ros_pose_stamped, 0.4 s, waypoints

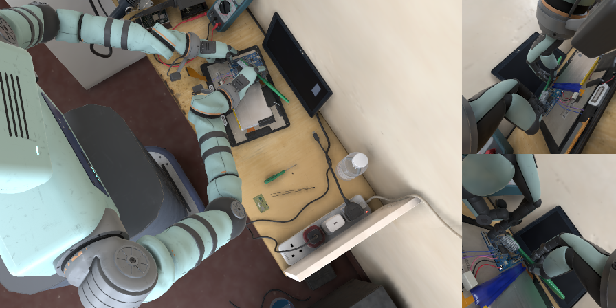R 526 48 28, 60 -1 -80, 79 21 58, 2, tips 13 31 104, 22 44 105, 5 46 104. L 488 127 15, 40 -22 -89, -77 45 -45, 0, tips 18 -38 67, 14 -40 105, 5 -36 63. Base. Camera 226 -293 1242, 10 16 -98, 85 -53 0
right_pose: {position: {x: 0.5265, y: 0.0477, z: 0.0281}, orientation: {x: 0.598, y: 0.737, z: 0.193, w: 0.248}}
right_gripper: {position: 0.0016}
right_thumb: {thumb_x: 0.0133, thumb_y: 0.0307, thumb_z: 0.1045}
right_index: {index_x: 0.0220, index_y: 0.0436, index_z: 0.1055}
right_middle: {middle_x: 0.0046, middle_y: 0.0460, middle_z: 0.1044}
left_pose: {position: {x: 0.4878, y: 0.1271, z: 0.0146}, orientation: {x: -0.486, y: 0.842, z: -0.200, w: 0.119}}
left_gripper: {position: 0.0000}
left_thumb: {thumb_x: 0.0181, thumb_y: -0.0375, thumb_z: 0.0675}
left_index: {index_x: 0.0144, index_y: -0.0402, index_z: 0.1046}
left_middle: {middle_x: 0.0047, middle_y: -0.0365, middle_z: 0.0625}
base: {forward: 0.0000, left: 0.0000, turn_left: 0.000}

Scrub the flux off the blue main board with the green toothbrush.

right_pose: {position: {x: 0.5263, y: 0.0586, z: 0.0275}, orientation: {x: 0.599, y: 0.738, z: 0.192, w: 0.246}}
right_gripper: {position: 0.0000}
right_thumb: {thumb_x: 0.0162, thumb_y: 0.0541, thumb_z: 0.0947}
right_index: {index_x: 0.0160, index_y: 0.0286, index_z: 0.0985}
right_middle: {middle_x: 0.0043, middle_y: 0.0372, middle_z: 0.0995}
left_pose: {position: {x: 0.4875, y: 0.1272, z: 0.0122}, orientation: {x: -0.490, y: 0.839, z: -0.204, w: 0.118}}
left_thumb: {thumb_x: 0.0188, thumb_y: -0.0377, thumb_z: 0.0679}
left_index: {index_x: 0.0143, index_y: -0.0380, index_z: 0.1037}
left_middle: {middle_x: 0.0047, middle_y: -0.0365, middle_z: 0.0624}
base: {forward: 0.0004, left: -0.0002, turn_left: 0.001}
